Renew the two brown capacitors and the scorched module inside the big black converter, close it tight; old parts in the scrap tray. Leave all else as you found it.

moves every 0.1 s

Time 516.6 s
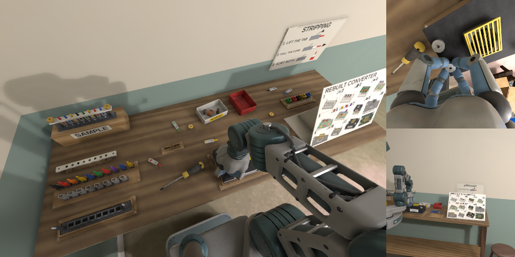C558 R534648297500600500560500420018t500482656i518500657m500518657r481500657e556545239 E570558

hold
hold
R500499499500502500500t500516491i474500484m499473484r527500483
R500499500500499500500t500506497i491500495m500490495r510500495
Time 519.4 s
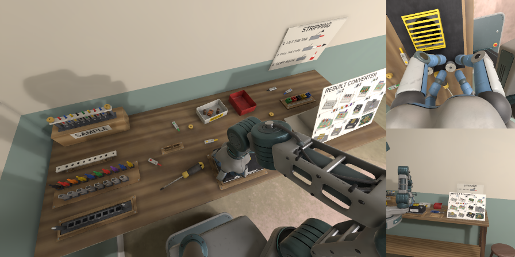C558 R534647297500600500450500413036t500473657i527500657m500528657r472500657e566546244 E570558

R500500500500438500500
R500500500500442500500
R500500500500462500500
hold
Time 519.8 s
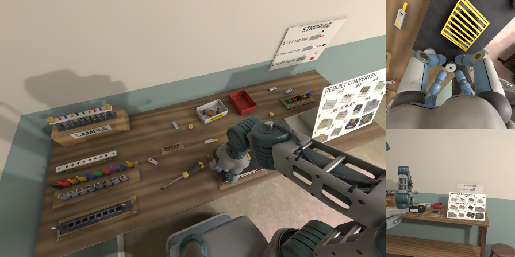C558 R534647297500600500515500401036t500473657i527500657m500528657r472500657e566546244 E570558

hold
hold
R501500500500498500500t500505500i496500500m500496500r505500500
R500500500500496500500
R500500500t500505500i496500500m500496500r505500500
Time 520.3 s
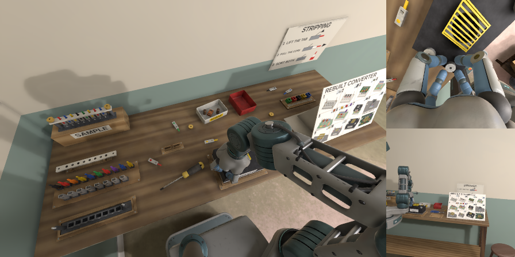C558 R534647297500600500517500401033t500475658i526500657m500526657r474500657e566546244 E570558

Rt500505500i496500500m500495500r505500500
Rt500505500i496500500r505500500
R500500499500504500500t500505500i496500500m500495500r505500500
R500500499500524500500t500500499i496500500m500495500r501500500
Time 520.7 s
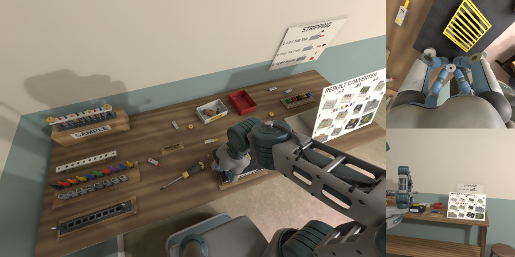C558 R534647297500600500516500401023t500480658i521500657m500521658r479500658e566546244 E570558

R501501499500547500500t500506497i493500497m500492497r508500496
R501501500500559500500t500517491i477500487m500477487r524500486
R500500500500561500500t500527484i464500475m500465475r538500474
R500500500500561500500t500529481i462500471m500461470r541500469
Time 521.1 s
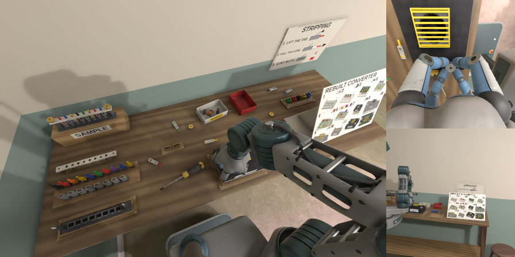C558 R534648297500600500445500417018t500482657i519500656m500519657r481500657e566546244 E570558

R500499500500561500500t500528482r539500471
R500499500500562500500m500462471
R500499500500562500500
R500499500500561500500i463500472
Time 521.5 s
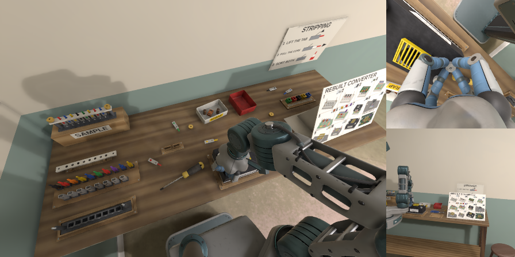C558 R534648297500600500401500490018t500482657i518500656m500519657r482500657e565545243 E570558

R500499500500561500500
R500499500500561500500
R500499500499561500500
R500499500499561500500
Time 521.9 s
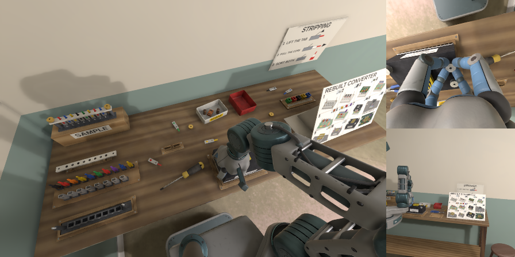C558 R534648297500600500428500570018t500482657i518500656m500518657r482500657e565545243 E570558

R500499500500561500500
R500499500500561500500
R500499500500562500500
R500499500500562500500
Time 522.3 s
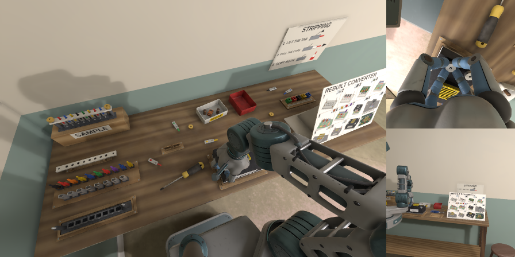C558 R534648297500600500508500600018t500482657i518500656m500518657r482500657e563545243 E570558

R500499500500561500500
R500499500500561500500
R500499500500558500500t500523487i469499479m500468477r533499477
R500499500500538500500t500522487m500468478r533499478
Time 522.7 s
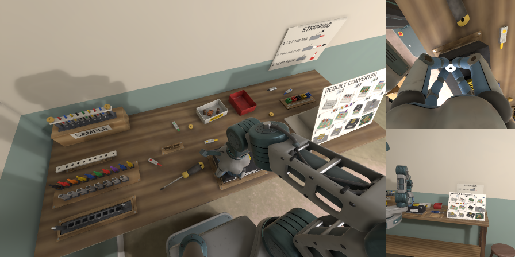C558 R534648297501600500581500559018t500482657i518500656m500519657r481500657e561545242 E570558

Rt500525485i466499476m500464474r536499474
R501499500t500527483i462499472m500460470r540499470
Ri463499472r540499470
Ri463499472r539499470
R501499500500514500500i463499472r539499470
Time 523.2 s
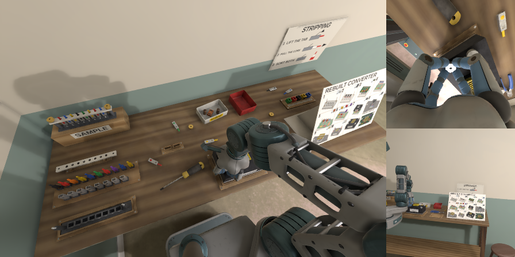C558 R534648297501600500587500548018t500482656i518500656m500519657r482500657e561545242 E570558

R501499500501538500500
R501499500501555500500
R501499500500562500500
R501499500500550500500
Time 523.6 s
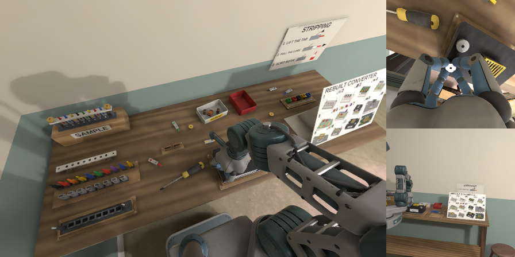C558 R534648297500600500600500496018t500482656i518500656m500518657r482500656e559545241 E570558

R500499500500527500500
hold
hold
hold
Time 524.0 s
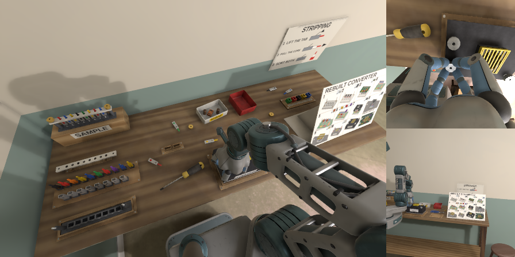C558 R534648297500600500593500464018t500482656i518500656m500519657r482500657e558545241 E570558

Ri463499472r539499471
hold
R501498500
hold
Rt500526484i462499472r539499471
Ri462499472r539499471
Ri462499472r539499471
Ri463499472r539499471
Rt500514493i479499488m500478487r522499488
R501497500t500501500i500500501m500501500r499500500
R501495500t500498500i502500500m500502500r498500500
R502492499t500496500i504500500m500504500r496500500
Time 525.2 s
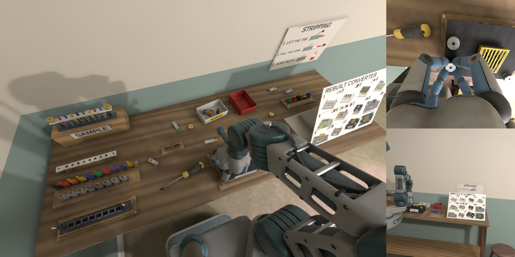C558 R534647297500600500593500463021t500481657i520500657m500520657r480500657e559545240 E570558

R506486498500499500500t500490499i510500499m500510499r490500499
R512479497500494500500t500476499i523500500m500522500r477500500
R520472495500489500500t500475500i524500500m500523500r476500500
R529465493500485500500t500484500
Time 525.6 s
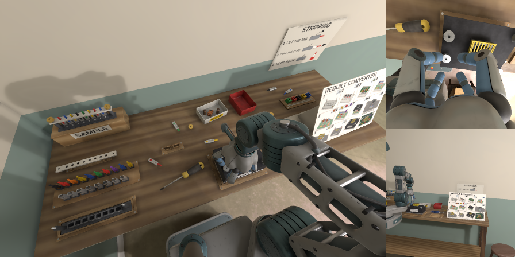C558 R539639296500600500595500470061t500459657i538500657m500538657r461500657e563546233 E570558

R535461491500482500500i508500500m500509500r492500500
R539460490499480500500
R538462490499480500500
R535466492499482499500
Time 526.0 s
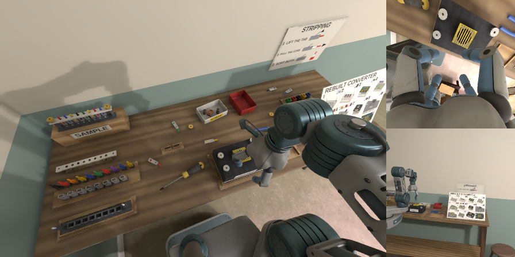C558 R554622292499600501600501497075t500453657i546500657m500546657r454500657e570547222 E570558

R528473493499485499500
R519482496499490499500
R511490498499494500500
R504496499
